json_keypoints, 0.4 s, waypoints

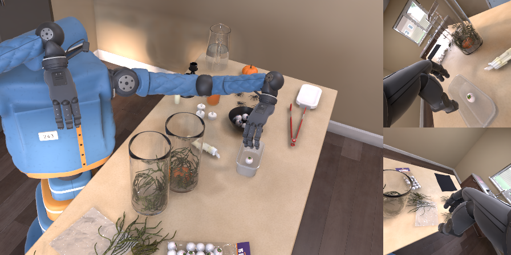R 430 27 375, 0 0 -100, 100 0 0, 40, tips 17 19 123, 26 76 125, 6 75 125, -15 76 121. L 427 643 129, 24 1 -97, -55 82 -14, 66, tips 17 -6 123, 27 -87 125, 6 -88 125, -16 -88 121. Camera 1324 -18 1087, -69 32 -65, 36 93 7
{"right": {"points": [430.2, 27.1, 494.6, 399.6, 27.0, 374.6, 460.1, 26.9, 374.5], "thumb": [16.8, 18.5, 123.4], "index": [26.1, 75.6, 124.7], "middle": [5.6, 75.5, 124.6], "ring": [-15.2, 76.1, 121.2]}, "left": {"points": [398.0, 642.4, 245.4, 403.7, 678.3, 123.2, 451.1, 607.9, 134.8], "thumb": [16.9, -5.8, 123.4], "index": [27.3, -87.4, 125.1], "middle": [5.6, -88.3, 124.6], "ring": [-16.3, -88.0, 121.0]}}

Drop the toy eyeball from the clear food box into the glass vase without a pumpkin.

{"right": {"points": [430.2, 27.0, 494.5, 399.7, 26.9, 374.6, 460.2, 26.9, 374.5], "thumb": [16.1, 17.8, 123.6], "index": [26.3, 75.6, 124.8], "middle": [5.6, 75.4, 124.7], "ring": [-15.3, 76.1, 121.2]}, "left": {"points": [397.9, 642.8, 205.9, 410.0, 669.1, 85.5, 444.2, 618.7, 93.6], "thumb": [17.0, -19.9, 123.4], "index": [26.2, -76.9, 125.1], "middle": [5.6, -74.9, 124.7], "ring": [-15.1, -74.5, 121.0]}}
